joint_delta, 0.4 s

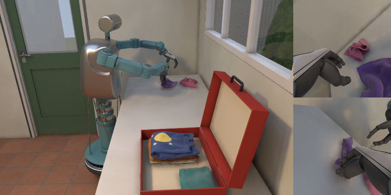R joints 78 4 -85 68 79 -50 -17, 515 112 43, 0 0 -100, 22 98 0, 7, tips 15 35 125, 21 56 126, 4 58 125. L joints 92 53 -87 94 60 -60 46, 616 280 148, 0 0 -100, -100 5 0, 41, tips 15 -19 125, 21 -75 125, 4 -75 126. Torso joints 260. Base. Camera 309 -1892 749, 3 92 -38, 100 -5 -5

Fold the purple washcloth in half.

R500500500500500500500494t500508500i500491499m500492500 L500500500500500500500501t500499500i500500500m500500500 B500500500
